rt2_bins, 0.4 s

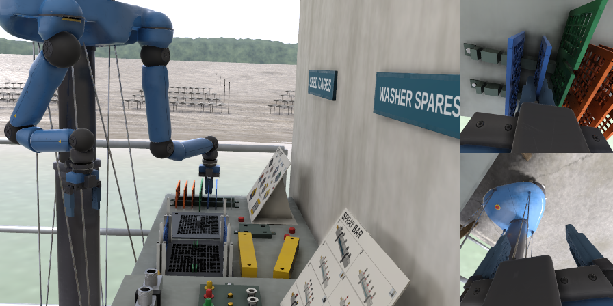R 165 -216 995, 0 0 -100, 0 -100 0, 94. L 95 575 887, 0 0 -100, -83 -56 0, 9. Base. Camera 1378 -1238 1459, -54 83 -17, 84 55 4

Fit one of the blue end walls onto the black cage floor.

0 128 128 128 128 128 128 0 128 128 161 128 128 128 255 128 128 128
